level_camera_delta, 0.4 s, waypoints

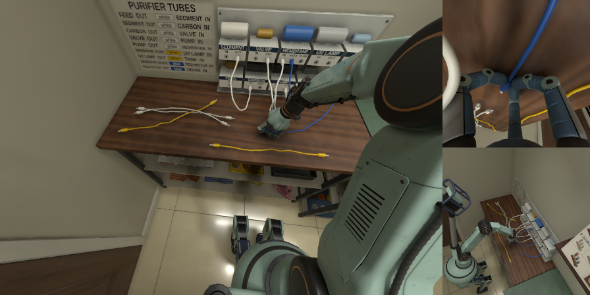R 197 564 402, -29 95 8, -25 1 -97, 7, tips 0 -25 131, 3 -1 133, -6 -1 133. Base. Head 6 60. Camera 566, 0 87 50, 100 0 0

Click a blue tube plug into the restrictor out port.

R510480470501500501515t500511494i478490476m524490477 B500500500 E500500
